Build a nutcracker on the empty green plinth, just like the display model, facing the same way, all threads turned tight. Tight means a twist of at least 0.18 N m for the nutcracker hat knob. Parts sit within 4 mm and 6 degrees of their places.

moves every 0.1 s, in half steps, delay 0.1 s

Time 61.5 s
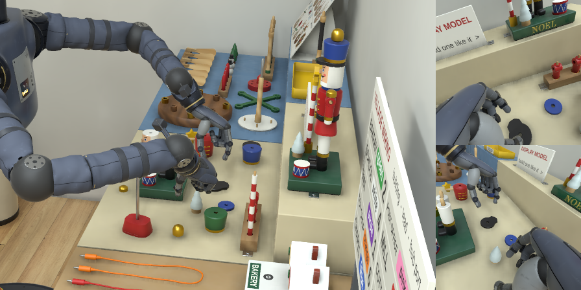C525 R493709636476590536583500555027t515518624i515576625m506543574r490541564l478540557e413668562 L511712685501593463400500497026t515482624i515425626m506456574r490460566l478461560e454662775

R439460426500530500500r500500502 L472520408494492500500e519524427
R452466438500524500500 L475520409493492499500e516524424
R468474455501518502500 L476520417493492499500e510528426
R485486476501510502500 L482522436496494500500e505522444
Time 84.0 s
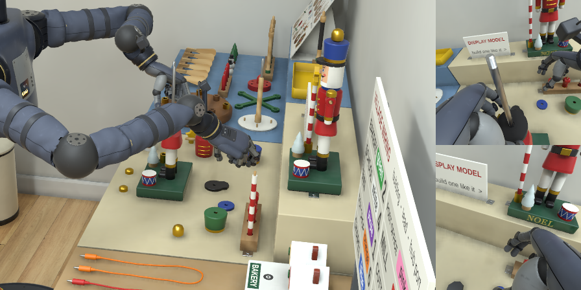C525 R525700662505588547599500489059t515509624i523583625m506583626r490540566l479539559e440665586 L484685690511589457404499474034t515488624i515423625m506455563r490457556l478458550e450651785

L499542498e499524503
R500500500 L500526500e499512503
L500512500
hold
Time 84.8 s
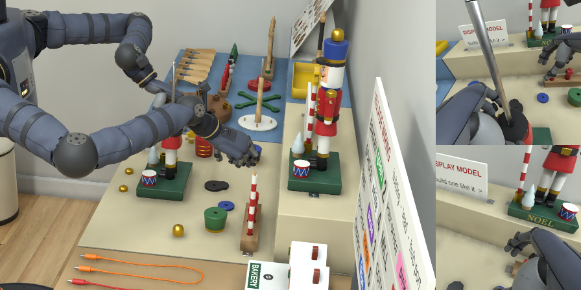C525 R525700662505588547599500489059t515509624i523583625m506583626r490540566l479539559e440665586 L484693690512589456404500473034t516488624i515423625m506455563r490457556l478458550e450654785

L499502498500498500500t500501500i500499500
Lt500502500i500498500
Lt500504500i500497500
L499496503500502500500t500504500i500496500
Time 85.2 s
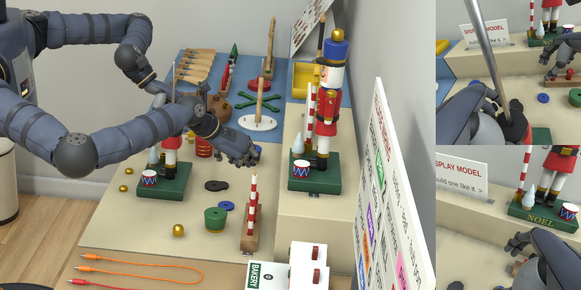C525 R525700662505588547599500489059t515509624i523583625m506583626r490540566l479539559e440665586 L484693690512589457404499472038t516491625i515420625m506455563r490457556l478458550e450654785

L497482512500508500500t500506500i500491500m500501505r500502504l500502504
L497464525500516500500t500503500m500502507l500501503
L506448539500526500500m500502508r500502507l501502506
L515442541500534500500m500500506r500501504l501501503
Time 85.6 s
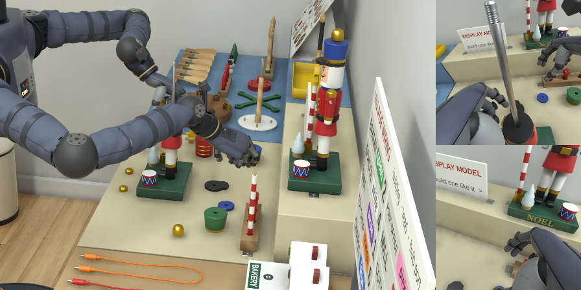C525 R525700662505588547599500489059t515509624i523583625m506583626r490540566l479539559e440665586 L484686695507589456401499484046t516495625i515412625m506457570r490459560l478460554e445651793

L524466520497538499500m500499504r500500504l500500502
L531496496497538499500r500500502l500500502
L522508486500538500500r500500502
Re500500500 L510504487500538500500m500500501r500500502e499496503
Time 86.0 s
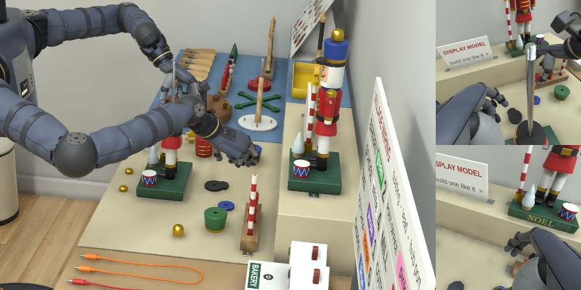C525 R525700662505588547599500489059t515509624i523583625m506583626r490540566l479539559e440665586 L489683696494589455401499513046t516495625i515411625m506456574r490459564l478461558e441650798

L502500490499538498500l501500502
L499498492499538498500r500501501
L496500491500538500500
L498498490500538500500
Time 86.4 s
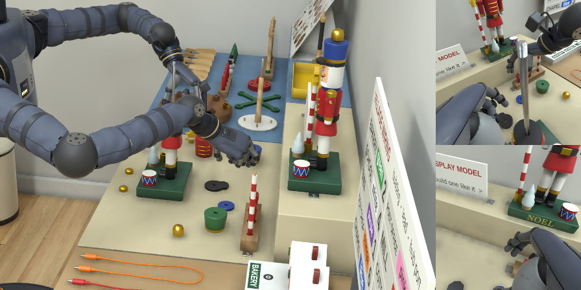C525 R525700663505588547599500489059t515509624i523583625m506583626r490540566l479539559e440665586 L488683694481589458409500541046t516495625i515411625m506456574r490460566l479461560e442650798

L498498490500538500500
L494498492500540500500
L494498492500540500500
L496498491500538500500
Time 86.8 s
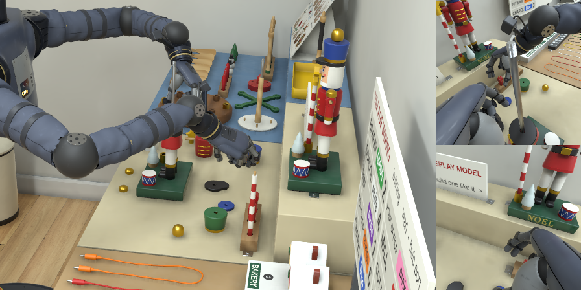C525 R525700662505588547599500489059t515509624i523583625m506583626r490540566l479539559e440665586 L487682693470589466425500566046t516495625i515411625m506456574r490460566l479461560e444652794

L494498490500538500500
L494500490499540498500
L494498490499540498500
L494500492500538500500
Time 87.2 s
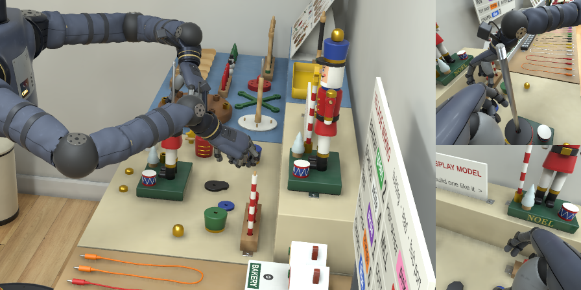C525 R525700662505588547599500489059t515509624i523583625m506583626r490540566l479539559e440665586 L486682691461589476448501585046t516495625i515411625m506456574r490460566l479461560e448655788

L496502491500538500500e521502463
L496504491500536500500
L498502494500522500500
hold
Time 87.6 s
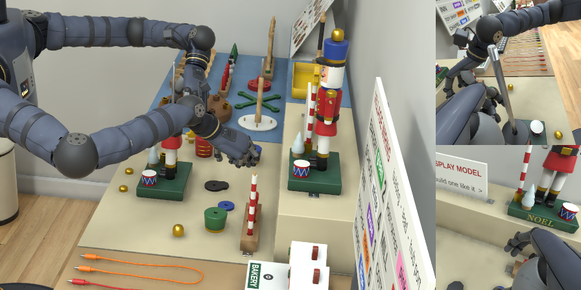C525 R525700662505588547599500489059t515509624i523583625m506583626r490540566l479539559e440665586 L485683689457589486470501595046t516495625i515411625m506456574r490460566l479461560e452656781

hold
hold
hold
L500522500502500499500
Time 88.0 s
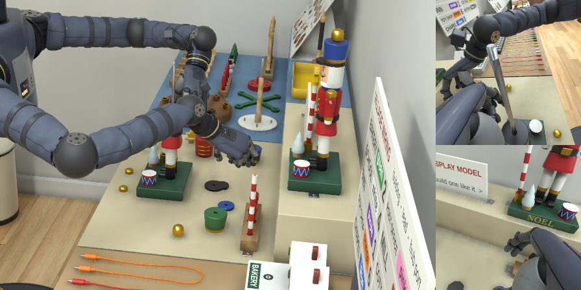C525 R525700663505588547599500489059t515509624i523583625m506583626r490540566l479539559e440665586 L485682690457589486470501595046t516495625i515411625m506456574r490460566l479461560e452656781

L500544500t499497500i500505500
L498550501t499496500i500506500
L498542501t500496500i500506500
L500522500t500496500i500505500
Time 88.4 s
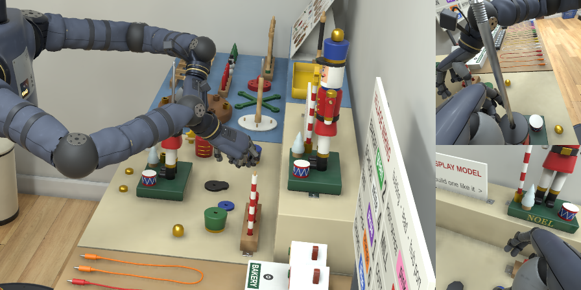C525 R525700663505588547599500489059t515509624i523583625m506583626r490540566l479539559e440665586 L485692690457589486470500595040t515492625i515417625m506456574r490460566l479461560e451661781

L500506500t500497500i500505500
Lt500497500i500505500
Lt500496500i500505500
Lt501500500i500501500
Lt500495500i500505500m500500499r500500499l500500499
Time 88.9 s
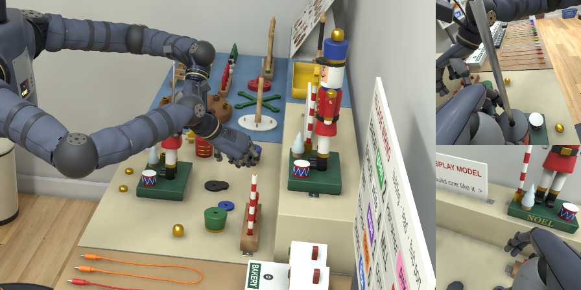C525 R525700662505588547599500489059t515509624i523583625m506583626r490540566l479539559e440665586 L485693690457589486470500595035t515489625i515422625m506456574r490460566l479461560e451661781

Lt500490499i501510499m500500497r500500497l500500497
Lt500487499i501512499
L500500500i501512498m500500497r500500497l501500497
Lt501486499i502514498m500500497r500500497l501499498
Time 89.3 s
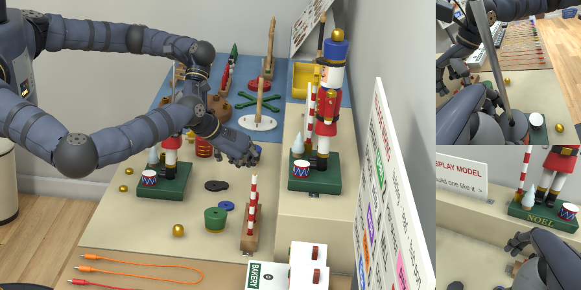C525 R525700662505588547599500489059t515509624i523583625m506583626r490540566l479539559e440665586 L485693690457589486470500595034t515488624i515423625m506456571r490460563l479461557e451661781

L500500500500498500500m500500497l501499498
L500498500500486500500t501485498m500500497r500500497l500500498
L499496503500474500500
L497494503500466500500m500500497r500499497l500500498e482486536
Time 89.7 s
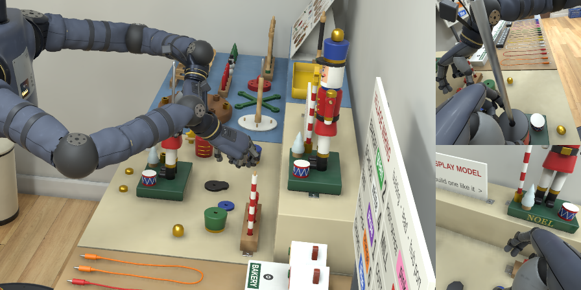C525 R525700662505588547599500489059t515509624i523583625m506583626r490540566l479539559e440665586 L485693690459589482460500592033t515488624i516423625m506456568r490460560l479460554e450661784

L497496503500464500500
L499500503500462500500t501486499m500500497l500499498
L499502503500462500500
L499500503500462500500m500499498r499499499
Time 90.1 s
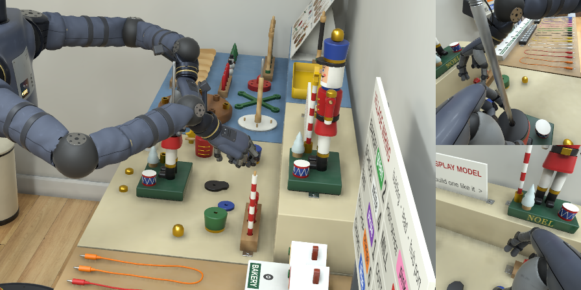C525 R525700662505588547599500489059t515509624i523583625m506583626r490540566l479539559e440665586 L485692690465589471436500577033t515488624i516423625m506456564r490459558l479459552e446658791

L497498503500462500500
L497498503500462500500
L496500502500462500500r500499499l500499499
L498500501500462500500
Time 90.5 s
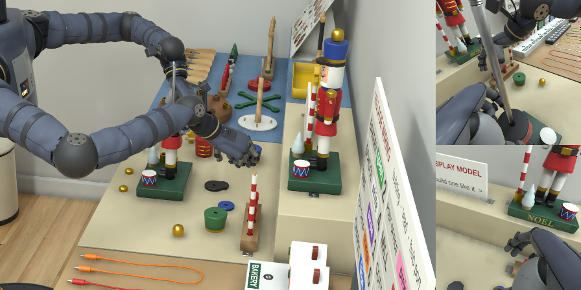C525 R525700662505588547599500489059t515509624i523583625m506583626r490540566l479539559e440665586 L485692690475589463417500555034t515488625i516423625m506455563r490458557l478459551e443655795

L498500501500462500500e496490506
L496500502500462500500
L496500502500462500500
L496500502500462500500
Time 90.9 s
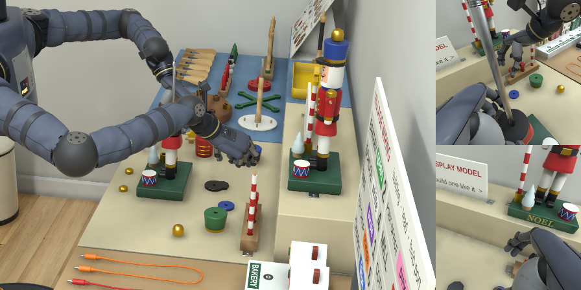C525 R525700663505588547599500489059t515509624i523583625m506583626r490540566l479539559e440665586 L484692690487589457404500529034t515488625i516423625m506455563r490458556l478458551e443655796

L497500499500462500500
L497500499500462500500e513500486
L496498500500462500500
L496498500500462500500
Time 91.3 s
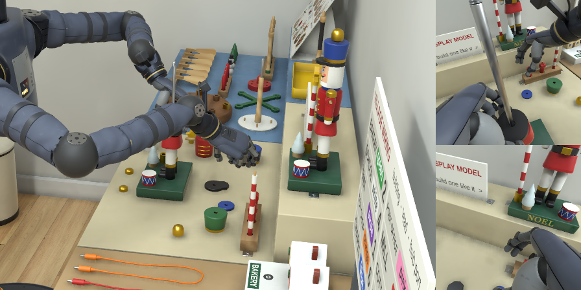C525 R525700663505588547599500489059t515509624i523583625m506583626r490540566l479539559e440665586 L484692691500589455400500500034t515488625i516423625m506455563r490458556l478458551e445655792

L497500499500462500500
L497502499500462500500
L496502500500462500500
L495502498501462502500e524500455
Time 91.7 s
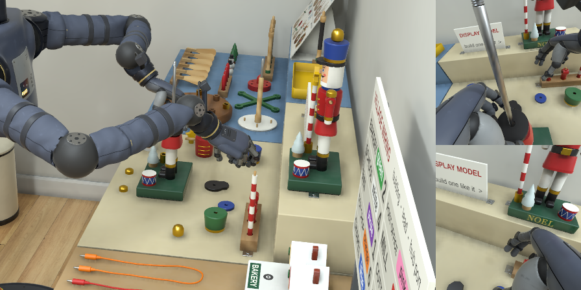C525 R525700663505588547599500489059t515509624i523583625m506583626r490540566l479539559e440665586 L484692691514589456404501471034t515488625i516423625m506455563r490458556l478458551e450657785

L497500497501462502500
L497500497502462499500
L497502497502462499500
L497504497501466502500e518502455
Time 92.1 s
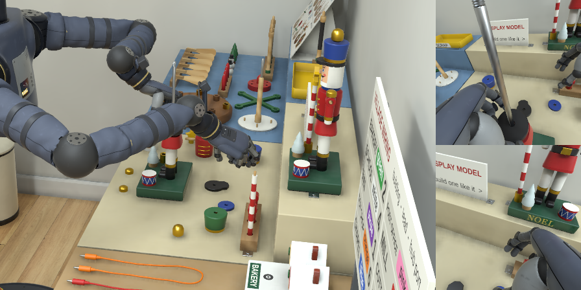C525 R525700663505588547599500489059t515509624i523583625m506583626r490540566l479539559e440665586 L484692691526589462417501445034t515488625i516423625m506455563r490458556l478458551e455658775

L497506499501472502500t503486499m500500499r500499500
L499504498503482501500
hold
L499502498500500500500
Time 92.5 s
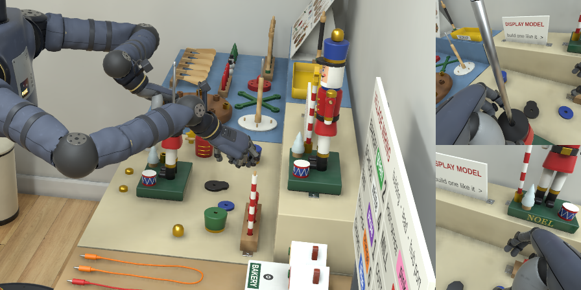C525 R525700662505588547599500489059t515509624i523583625m506583626r490540566l479539559e440665586 L484693691530589467425501434034t516488625i516423625m506455562r490457556l478458551e457658769

hold
hold
Lt500489499i500511499
L502500499500498500500t500496500i500504500
Lt500501500i500499500
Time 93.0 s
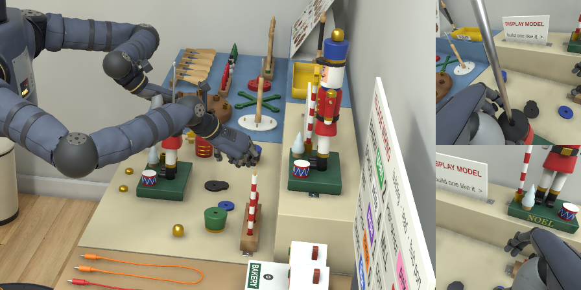C525 R525700663505588547599500489059t515509624i523583625m506583626r490540566l479539559e440665586 L484693691531589466425501433034t516488625i515422626m506455562r490457556l478458551e457658769

Lt501502500i501498500
Lt501503500i501497500
L498500501t500504500i500496500
L495492504t500507500i500491500m500501505r500501502l500502504
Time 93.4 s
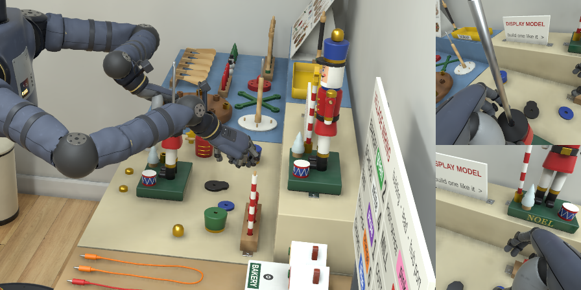C525 R525700662505588547599500489059t515509624i523583625m506583626r490540566l479539559e440665586 L484693691531589467426501433039t516491625i516419626m506455562r490457556l478458551e457658769

L493482514t499504500m500501506r500502506l500501503
L488474533m500500506r500501504l501502506e492462534
L485474552500496500500m500500506l501500503e487436547
L492494573501492502500m500500506r500500502l500500503e475452565
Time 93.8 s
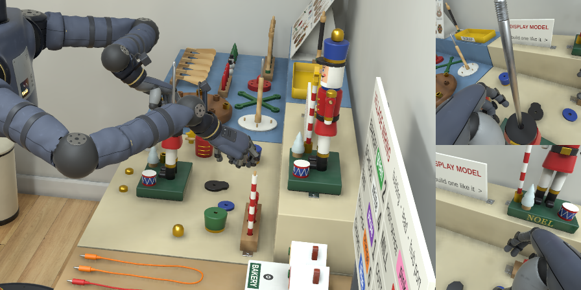C525 R525700662505588547599500489059t515509624i523583625m506583626r490540566l479539559e440665586 L482688697532589467427501432047t515496625i516411626m506456570r490459561l479460556e455650775

L503520584501488502500l500500502e465492576
L514538585500486500500r500500502e462512570
L522548582500484500500r500500502e461520566
L533548579501480502500r500500502l500500501e464520554
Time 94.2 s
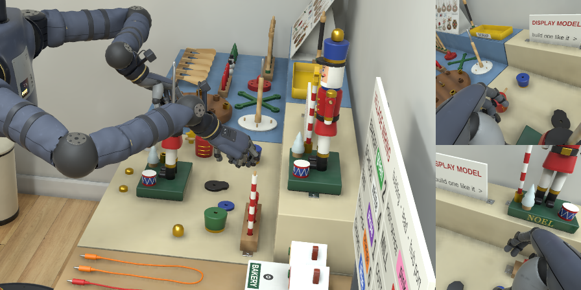C525 R525700663505588547599500489059t515509624i523583625m506583626r490540566l479539559e440665586 L484695716534589470434500425047t515495625i516411626m506456574r490459563l478460558e447651791

L544542575501476502500r500500502
L553534569501470502500
L559528562502466499500r500501501l501501501
L559528558502466499500r500501501
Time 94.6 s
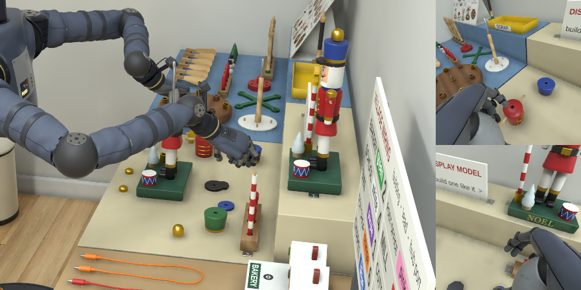C525 R525700663505588547599500489059t515509624i523583625m506583626r490540566l479539559e440665586 L496703732539590479452500412047t515495625i516411626m506456574r490459565l478461559e443655796

L556530550500470500500
L541534535500478500500
L522534521500486500500
L508520510
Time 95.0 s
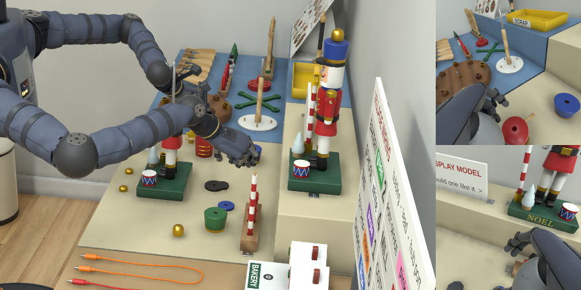C525 R525700662505588547599500489059t515509624i523583625m506583626r490540566l479539559e440665586 L505711740541590486468500405047t515495625i516411626m506456574r490460566l479461560e443659795

hold
L500498500502500499500
hold
L500504500
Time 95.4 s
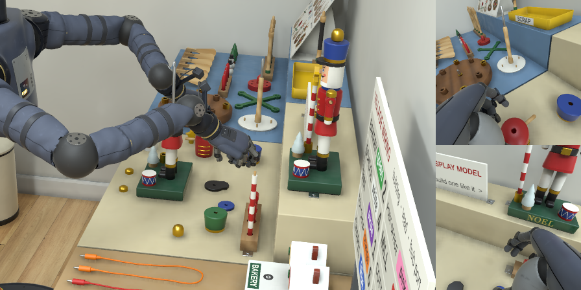C525 R525700662505588547599500489059t515509624i523583625m506583626r490540566l479539559e440665586 L505711741542590487468501405047t515495625i516411626m506456574r490460566l479461560e443659795

L499524498
L497544499t500497500i500503500
L498548501i500504500
L501540502t500497500
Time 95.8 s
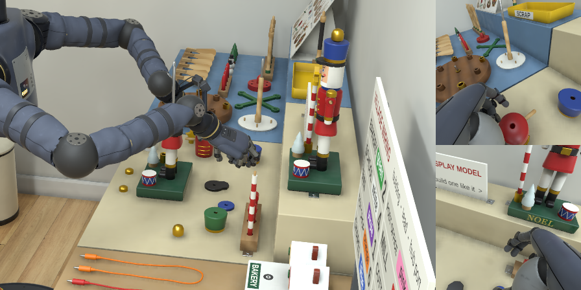C525 R525700662505588547599500489059t515509624i523583625m506583626r490540566l479539559e440665586 L505719741542590487468501405044t515494625i516414626m506456574r490460566l479461560e443663794

L500524500t500497500i500504500
Lt500497500i500504500
Lt500497500i500504500
Lt500497500i499504500
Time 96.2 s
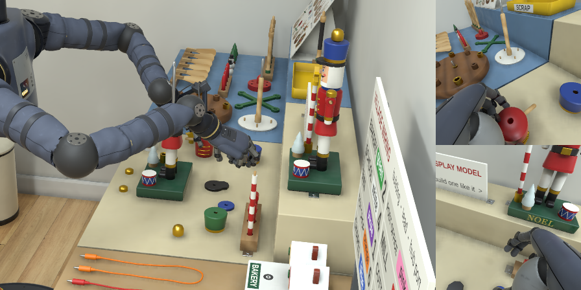C525 R525700662505588547599500489059t515509624i523583625m506583626r490540566l479539559e440665586 L505722741542590487468501405038t515490625i516418626m506456574r490460566l479461560e443665793

Lt500497500i500505500
Lt500501500i500505500
Lt500496500l500500499
Lt500490499i500509499m500500497r500500497l500500498
Lt501484498i501512498l501500497
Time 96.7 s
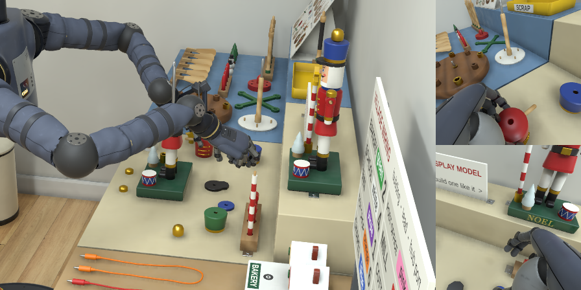C525 R525700662505588547599500489059t515509624i523583625m506583626r490540566l479539559e440665586 L505722741542590487468501405036t515490625i515421626m506456573r490460565l479461559e443665793

Lm500500497r500500497
L498496501t501483498i502516497m500500497r500500497l501499497
L500478500501502502500m500500497r500500497
L500452500500506500500m500500497r500500497l500500498e499470509
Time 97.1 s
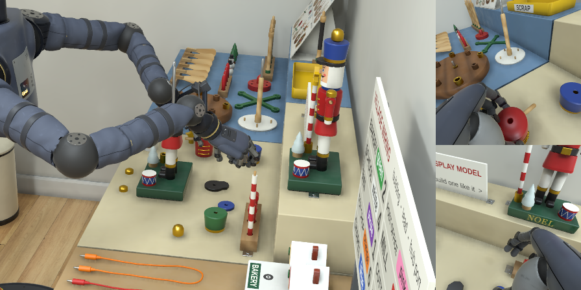C525 R525700663505588547599500489059t515509624i523583625m506583626r490540566l479539559e440665586 L505720741541590487468501405034t515488624i515422625m506456569r490460561l479460555e443664794

L501428497500516500500m500500497r500500497l500500498
L502410495500524500500
L504400490500530500500m500500497r500499498l500499498
L506396484500534500500e484450524
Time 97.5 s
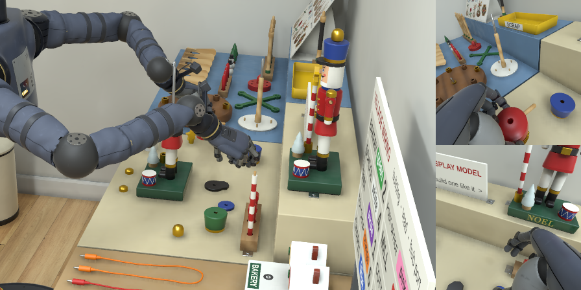C525 R525700663505588547599500489059t515509624i523583625m506583626r490540566l479539559e440665586 L506702739539590480452501412034t515488624i515422625m506456566r490460558l479460553e440655799

L509398479500536500500e488448518
L511404474500538500500m500499498r499499498l500499499
L511412469498538501500
L512416467498536501500
